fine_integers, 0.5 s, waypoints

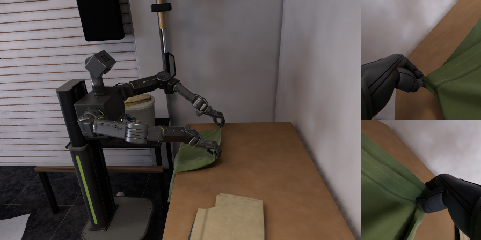R 676 -106 72, 26 4 -97, 95 17 26, 0, tips 15 42 100, 18 53 105, 3 48 104, -10 46 102, -23 48 92. L 699 230 73, 26 -4 -97, -95 17 -26, 0, tips 14 -41 102, 14 -48 106, 4 -41 104, -10 -39 102, -23 -41 92. Base. Camera 736 -1352 888, -16 89 -43, 99 14 -8
67621,-10631,7194,18962,22696,2966,0,1516,4200,10044,1768,5344,10529,301,4818,10412,-1038,4622,10246,-2347,4819,9195,69942,23011,7289,-19011,22594,-2912,0,1395,-4103,10197,1429,-4790,10625,356,-4107,10362,-1045,-3861,10214,-2329,-4052,9213,0,0,0

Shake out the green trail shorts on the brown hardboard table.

67694,-10673,7149,18967,22691,2966,0,1546,5430,9399,1695,3937,10021,359,4455,10236,-1041,4667,10249,-2339,4866,9197,70003,23030,7228,-19014,22588,-2904,0,1554,-5749,9315,1665,-3118,9889,402,-3824,10195,-1046,-3907,10216,-2322,-4050,9213,5548,1,-9
